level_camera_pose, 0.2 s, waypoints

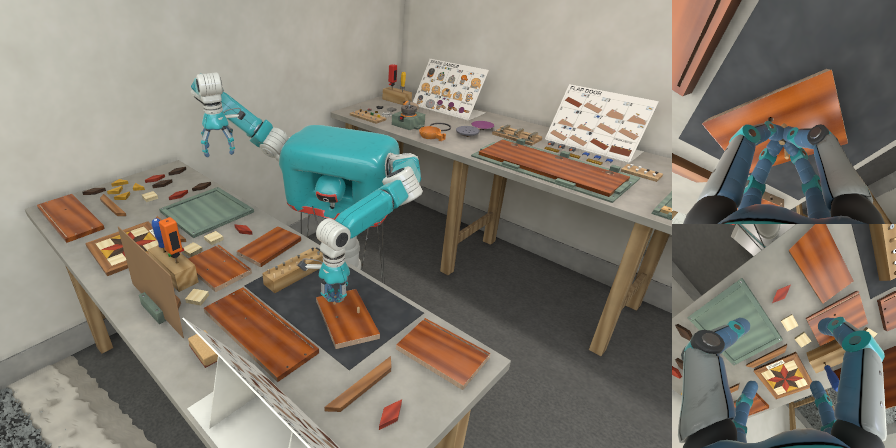R -404 622 1510, 0 100 1, -53 0 -85, 96, tips 0 -55 123, 55 0 123, 0 55 123, -55 0 123. L -18 893 1053, 0 100 0, -63 0 78, 1, tips 0 6 121, 7 0 121, 0 -9 122, -7 0 121. Base. Camera 967, -1 52 85, 100 2 0
R399656628500600501447500415096t500500500i500500500m500500500r500500500 L496723513500600500437500578001t500500500i500500500m500500500r500500500 B500500500

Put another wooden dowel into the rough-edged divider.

R399656628500600501447501415096 L497727508501600500432501574000t500483488i469497471m500533472r528496476
